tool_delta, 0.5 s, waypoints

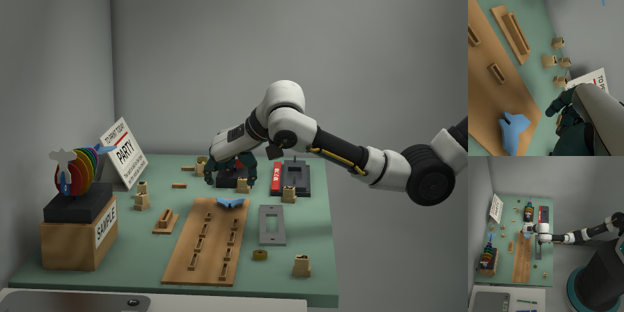R -7 466 1524, 1 87 50, -100 0 3, 45, tips 15 6 124, 15 87 125, 7 44 74, -10 40 66, -21 39 60. Base. Camera 1326, 0 26 96, 100 0 0

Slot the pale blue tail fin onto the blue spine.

R519499532500500500499t500500500i500500500m500500500r500500500l500500500 B500500500
